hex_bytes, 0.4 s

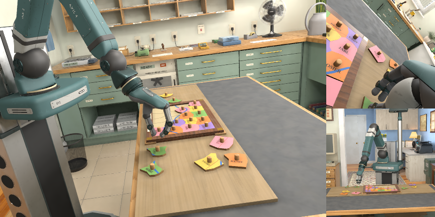R -53 314 676, -4 99 -14, 95 0 -31, 13, tips 15 33 125, 24 61 125, 6 61 125. Camera 377, -4 34 94, 99 12 0

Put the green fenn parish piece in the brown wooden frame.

7508108CA8107D884EDB8800800800800800800800800800
